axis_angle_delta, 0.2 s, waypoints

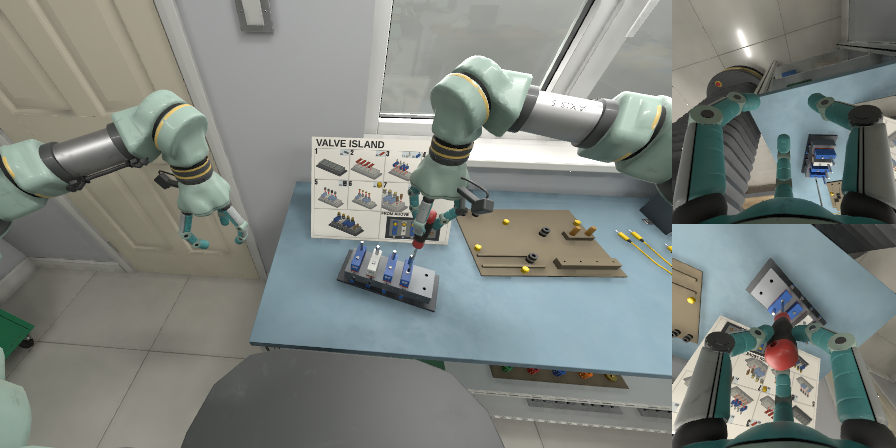R 480 -138 1023, -1 0 -100, 1 100 0, 25, tips 0 -22 146, 17 9 145, -19 9 146. L 457 278 980, 0 1 -100, 96 27 0, 62, tips 0 39 147, 34 -19 146, -34 -20 146. Base. Head 5 46. Camera 107 7 1393, 69 6 -72, 8 -100 0

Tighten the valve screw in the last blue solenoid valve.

right position: 0.0 -0.3 0.1; rotation: 0.00 0.00 1.00 35.0; gripper: 1.0; thumb: -0.2 2.1 -1.0; index: -1.1 -0.9 -0.6; middle: 2.2 -2.1 -1.7
left position: 0.0 0.0 0.0; gripper: 6.2; thumb: 0.0 0.0 0.0; index: 0.0 0.0 0.0; middle: -0.1 0.0 0.0
base: 0.0 0.0 0.0
